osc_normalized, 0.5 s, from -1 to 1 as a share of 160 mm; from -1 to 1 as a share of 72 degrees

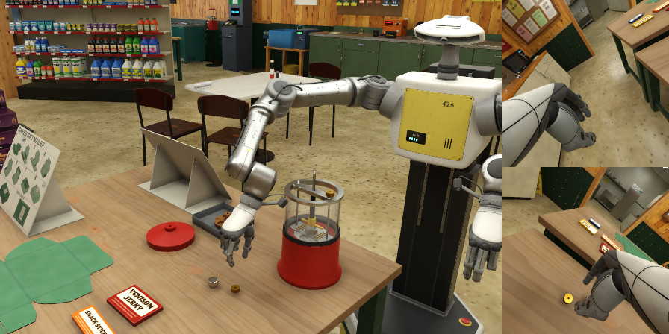R 802 -268 110, 0 -1 -100, 100 -6 0, 22, tips 14 24 134, 16 78 135, 7 47 80, -11 43 71. L 600 275 204, 0 0 -100, -99 -17 0, 30, tips 15 -27 134, 25 -73 135, 7 -74 135, -11 -44 71. Base. Camera 1569 411 794, -72 -59 -37, -64 77 0

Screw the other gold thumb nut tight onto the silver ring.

[0.021, -0.018, -0.223, -0.002, 0.004, 0.037, 0.59, 0.000, 0.000, 0.000, 0.000, 0.000, 0.000, 0.000, 0.000, 0.000, 0.000, 0.000, 0.000, 0.000, -0.002, 0.001, 0.000, 0.000, 0.000, 0.41, 0.000, 0.000, 0.000, 0.000, 0.000, 0.000, 0.000, 0.000, 0.000, 0.000, 0.000, 0.000, 0.000, 0.000, 0.000]
